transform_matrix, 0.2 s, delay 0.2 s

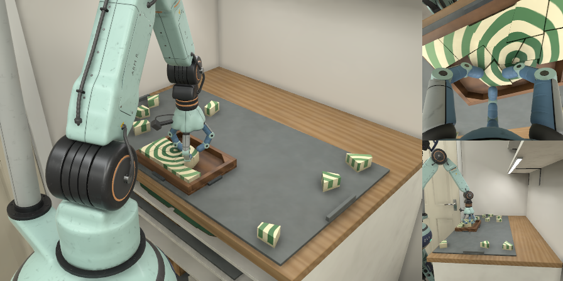R 370 200 928, 0 -1 -100, 76 65 0, 37, tips 0 -26 133, 23 14 132, -23 14 133. Base. Camera -275 -591 1592, 58 63 -52, 73 -69 -3
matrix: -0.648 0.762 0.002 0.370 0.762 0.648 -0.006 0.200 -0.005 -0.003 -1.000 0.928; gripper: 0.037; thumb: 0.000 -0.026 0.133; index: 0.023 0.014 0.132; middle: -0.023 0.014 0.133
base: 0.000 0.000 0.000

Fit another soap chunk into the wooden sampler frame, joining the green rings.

matrix: -0.648 0.762 0.002 0.370 0.762 0.648 -0.006 0.201 -0.005 -0.002 -1.000 0.936; gripper: 0.041; thumb: 0.000 -0.029 0.133; index: 0.025 0.015 0.133; middle: -0.026 0.015 0.133
